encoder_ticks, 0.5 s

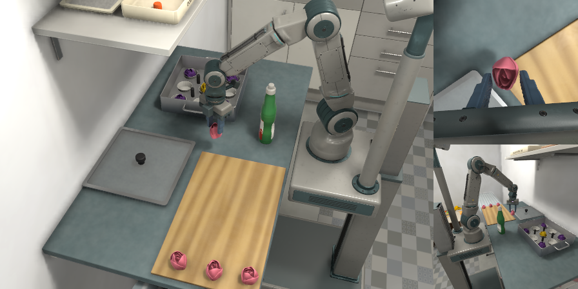R joints -26 13 -11 116 3 51 -46, 460 121 1101, 0 0 -100, -86 50 0, 41. Torso joints 598. Base. Camera 157 1192 2118, 19 -68 -70, -96 -26 0
1749,2190,1925,3367,2085,2634,1525,41,598,0,0,2048

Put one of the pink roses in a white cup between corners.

1876,2226,1847,3324,2116,2648,1307,40,598,0,0,2048
